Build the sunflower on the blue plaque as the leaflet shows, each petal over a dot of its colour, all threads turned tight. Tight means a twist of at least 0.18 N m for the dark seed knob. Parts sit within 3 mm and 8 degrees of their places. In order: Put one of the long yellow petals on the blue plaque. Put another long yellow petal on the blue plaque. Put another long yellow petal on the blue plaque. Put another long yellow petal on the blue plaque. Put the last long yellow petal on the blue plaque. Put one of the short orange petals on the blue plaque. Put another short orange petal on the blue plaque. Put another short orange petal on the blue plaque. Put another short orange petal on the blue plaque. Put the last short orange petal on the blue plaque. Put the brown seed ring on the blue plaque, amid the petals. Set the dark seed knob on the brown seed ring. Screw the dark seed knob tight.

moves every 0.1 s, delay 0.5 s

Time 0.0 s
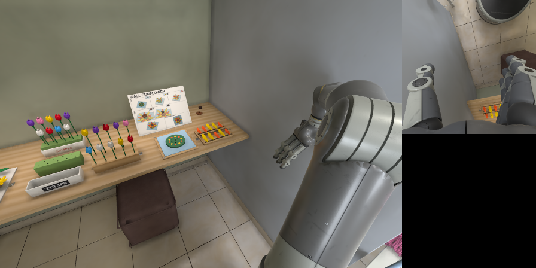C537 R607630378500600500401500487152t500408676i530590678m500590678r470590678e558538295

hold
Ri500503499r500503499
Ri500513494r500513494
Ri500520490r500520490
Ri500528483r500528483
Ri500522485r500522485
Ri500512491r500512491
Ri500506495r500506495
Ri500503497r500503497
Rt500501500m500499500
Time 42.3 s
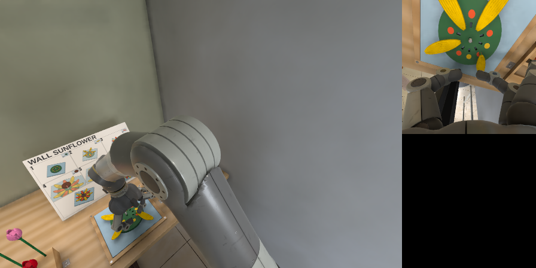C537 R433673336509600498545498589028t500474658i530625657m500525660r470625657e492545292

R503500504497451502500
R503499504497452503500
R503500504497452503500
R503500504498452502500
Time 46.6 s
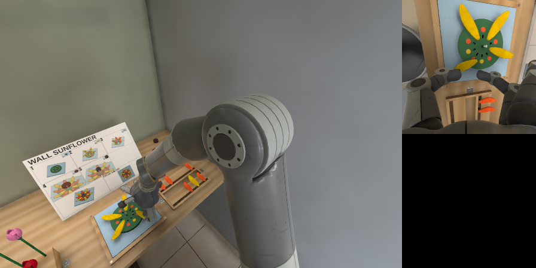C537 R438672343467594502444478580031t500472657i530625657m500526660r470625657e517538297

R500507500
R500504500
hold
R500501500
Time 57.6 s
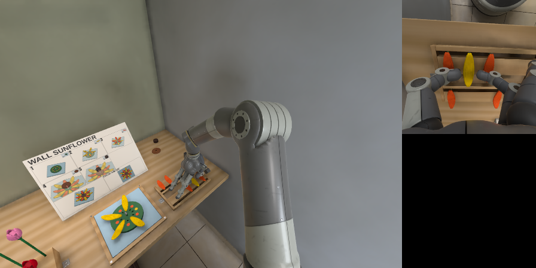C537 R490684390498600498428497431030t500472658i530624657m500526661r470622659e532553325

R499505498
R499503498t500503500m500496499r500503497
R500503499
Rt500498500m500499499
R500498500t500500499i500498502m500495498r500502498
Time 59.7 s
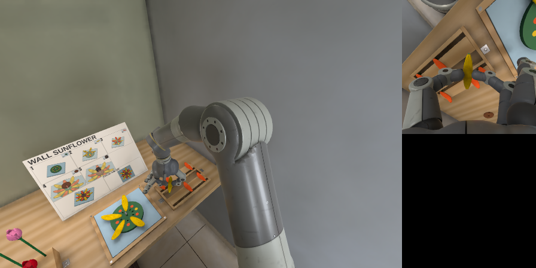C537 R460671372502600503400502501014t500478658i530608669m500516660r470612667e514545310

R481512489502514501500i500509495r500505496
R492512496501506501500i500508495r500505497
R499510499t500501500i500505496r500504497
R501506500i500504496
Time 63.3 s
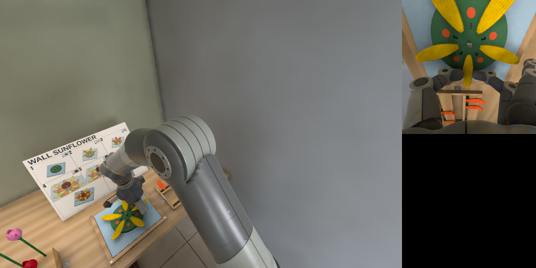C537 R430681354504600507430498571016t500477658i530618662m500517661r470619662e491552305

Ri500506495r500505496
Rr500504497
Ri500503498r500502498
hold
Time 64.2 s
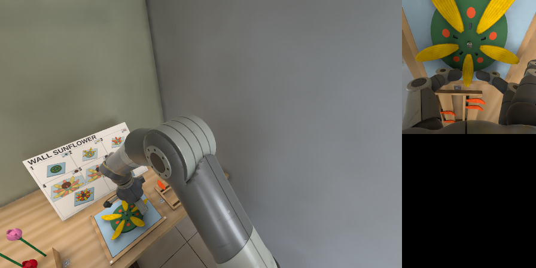C537 R430681354504600507430498571028t500473658i530624657m500525661r470624658e491552305

R505480507499492500500i500502498
R513486519498479500500
R520493528497467499500
R524498533496462499500
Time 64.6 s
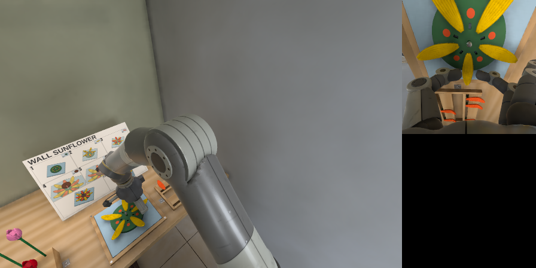C537 R430680354504600507430498571028t500473658i530623658m500524660r470624657e492551304

R524500533496461500500
R524501533497461500500
R524502533498461501500
R524504533498460501500
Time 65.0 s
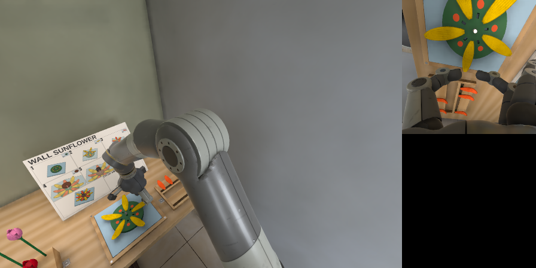C537 R434672360503600506415499553028t500473658i530623659m500524660r470624657e497549305

R524508534498460501500
R524515534498459501500
R519519527499468501500
R511519516499481501500
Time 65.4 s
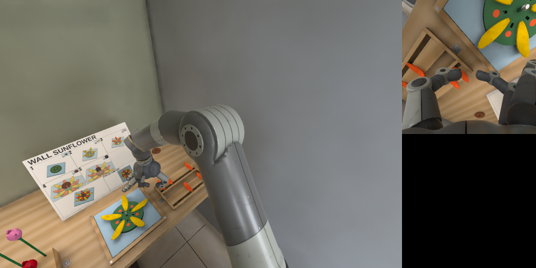C537 R444672374501600502400501495028t500473658i530623659m500524660r470624657e505551315

R504514506500491501500
R501510502
R501506500
R500503499
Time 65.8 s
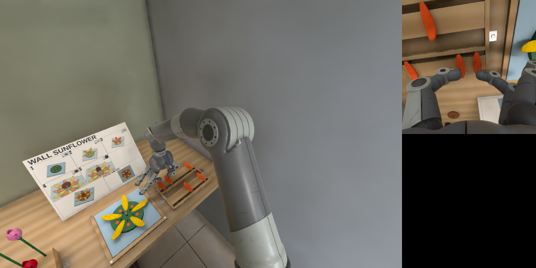C537 R455677389499600499421498439028t500473658i530623659m500524660r470624657e514558326

hold
R500500500
hold
hold
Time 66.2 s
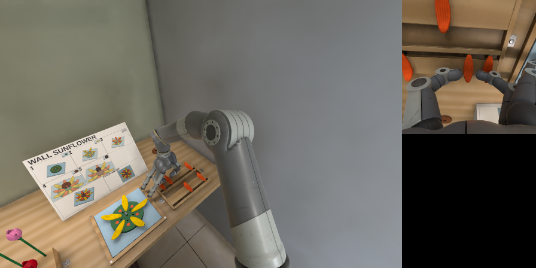C537 R456683391498600498429497430028t500473658i530623659m500524660r470624657e516562332

R500504500t500502499i500502498m500499500
R500507499t500505499m500495500
R500506499
Rt500504500m500495500
Rt500503500m500496500
Rt500503500
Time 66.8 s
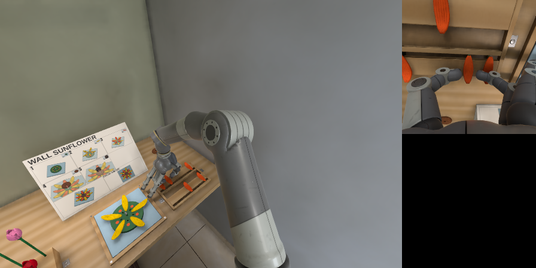C537 R456684391498600498429497430028t500473658i530623659m500524660r470624657e516563332

R500496500t500500499m500497499
R500490500t500501499i500501499m500496498r500497503
R500481500t500502499i500499500m500495498r500495505
R498474497500498500500t500503498i500499501m500495498
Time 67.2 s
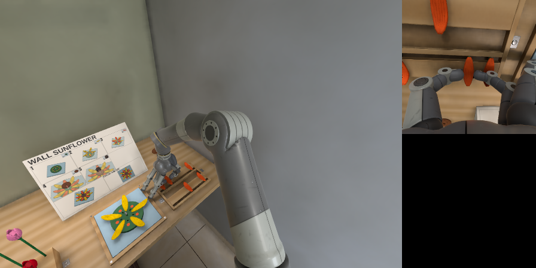C537 R456686391498600498429497430018t500477658i530622660m500519660r470624657e516563332

R490473488500491500500t500504498i500499501m500494498
R481476477499482501500t500505498m500493498r500498502
R471485464499473501500t500505498i500499501m500493497r500497502
R465493456499466502500t500506497i500498502m500492496r500497502
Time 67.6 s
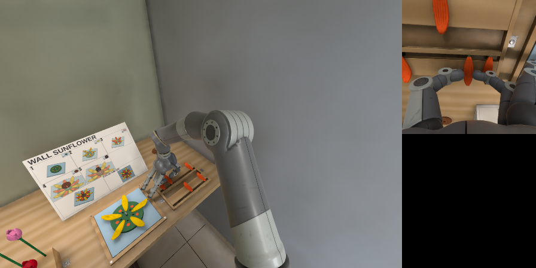C537 R456683391498600498428497430016t500478658i530621660m500517659r470624658e516563332

R461498452499463503500t500507497i500497502m500491496r500497502
R460499451499462503500t500507497i500496503m500490496r500499500
R461500451499463503500t500507497i500497502m500489495r500501500
R461501451499463504500t500507497i500498501r500501500
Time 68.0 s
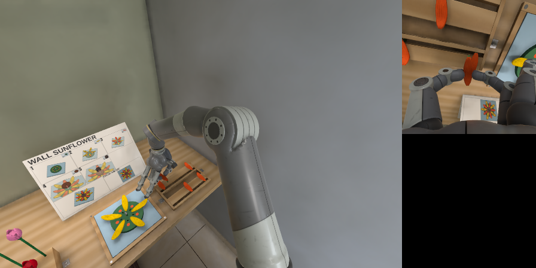C537 R450672384497600497444496417014t500479658i530619662m500516660r470619662e517557327

R461500451500463505500t500506497i500498501m500492496r500499500
R462500452500464505500t500504498m500495497
R465504456500467504500t500503498m500496498
R471508464500473503500t500502499i500506496m500497499r500505497
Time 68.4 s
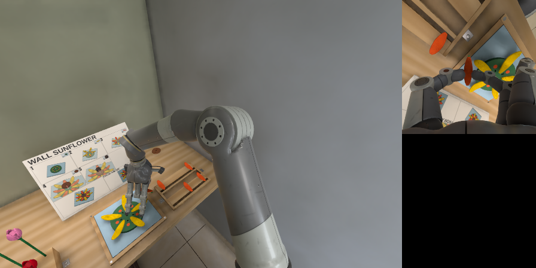C537 R433671362496600494498494400012t500480658i530612667m500515660r470610669e513556324

R482512478500483503500i500509494m500498499r500509494
R492514490500492502500i500511492r500511492
R498511497t500501499i500510492m500499499r500510493
R500507499i500509493r500509493
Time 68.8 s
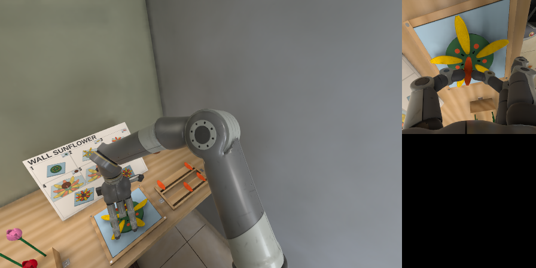C537 R416671341494599491552496415012t500480658i530604673m500515660r470605672e507558324

R501504500i500509493r500509493
Rm500498499
R500501500t500502499m500497498
R500501500i500502498m500496498r500501499
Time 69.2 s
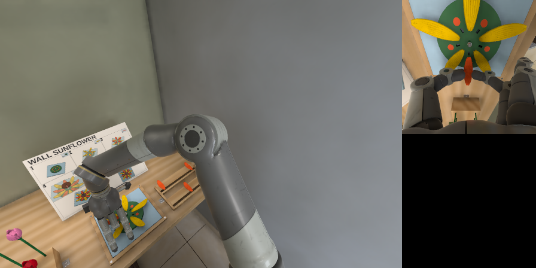C537 R409676332493599490570498429012t500480658i530610669m500516660r470610669e501562325

Ri500500499r500499501
Rt500503499i500499500m500495498r500498501
Ri500501500r500499501
Ri500502498r500499501
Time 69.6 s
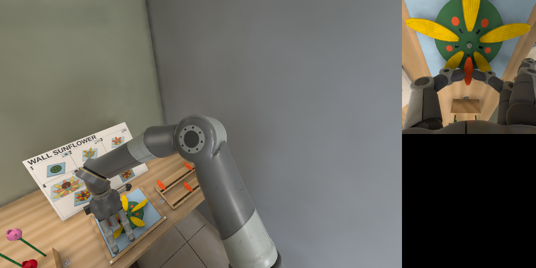C537 R409678332493599490570498428013t500480658i530616664m500516660r470618663e501563326

Rr500496503
R500500501t500502499i500499500m500496498r500499501
Ri500496503r500501499
R501501501m500497498r500504497
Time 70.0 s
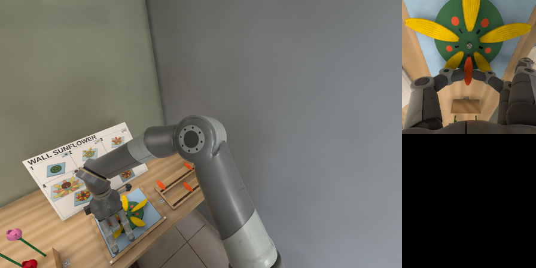C537 R409678332493599490570498428013t500480658i530612668m500516660r470615665e500563326

Ri500498501r500504497
R500501500i500501499r500504496
R500502500
R500503500i500501499m500496498
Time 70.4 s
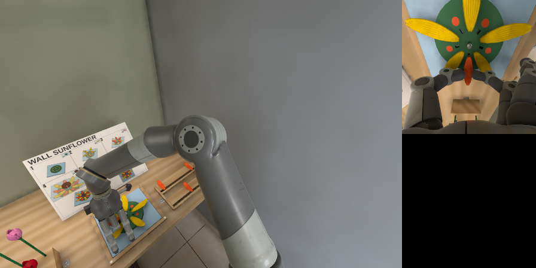C537 R409678333493599490570498428013t500480658i530613666m500516660r470612667e500563326

Rt500503499i500499501r500503498
R500502500i500497502r500503497
R500503500i500497502
R500503500i500497502r500502499
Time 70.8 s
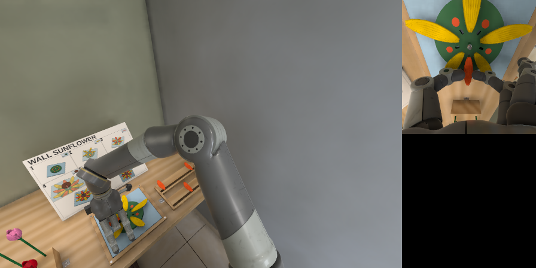C537 R409679333493599490570498428013t500480658i530611668m500516660r470614666e500563326

R500502500
R501502500
R500502500t500502499i500501499
R500501500
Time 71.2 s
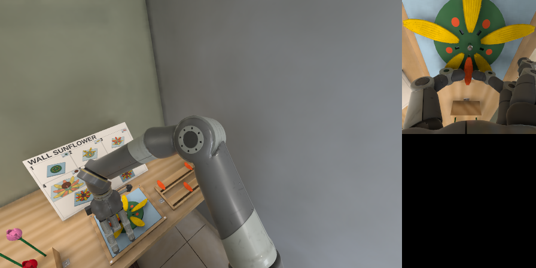C537 R409680333493599490570498428013t500480658i530610669m500516660r470613667e500564326

Ri500502498
Ri500502499
hold
Rm500497499
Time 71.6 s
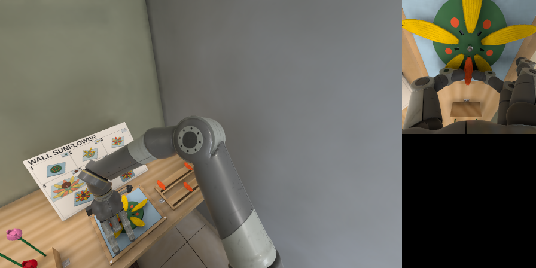C537 R409681333493599490570498428013t500480658i530607670m500516660r470614666e500564327

Rt500501500i500499500m500499500
Rt500499500m500501500
Rt500497500i500499500m500502500
Rt500496500m500504500
Rt500493500i500506496m500509500r500504497
Ri500510494r500507495
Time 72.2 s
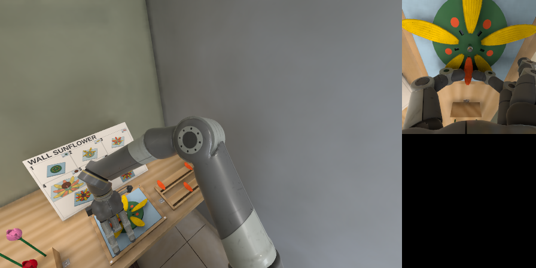C537 R409681333493599490570498428013t500480658i530610668m500516660r470615665e500564327

Ri500512492r500507494
Ri500509493r500506495
hold
Ri500503497r500505496
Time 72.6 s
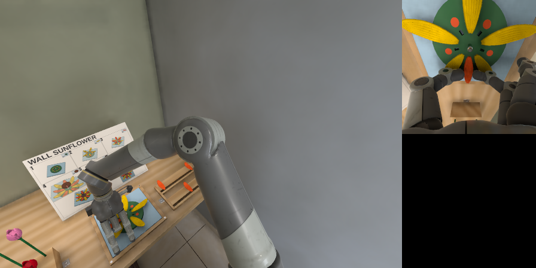C537 R409681333493599490570498428017t500478658i530609668m500518660r470615665e500564327

Ri500504496
R500499500
R500495500t500501500i500505496
R500490500i500503497
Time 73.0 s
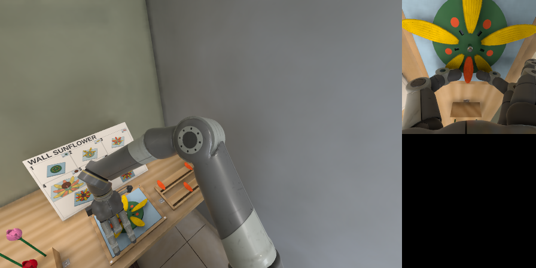C537 R409681333493599490570498428029t500473658i530621660m500525660r470620661e500564327

R502484501499501500500i500504497
R504479504499504500500i500501499
R512483515499514499500
R521490527499526497500
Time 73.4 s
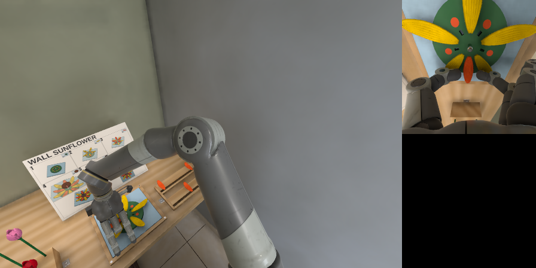C537 R409681333493599490570498428030t500472658i530621660m500525660r470624657e500564327

R530496539498537496500i500502498
R536499547498544495500
R538500550498548495500
R538501550498548496500
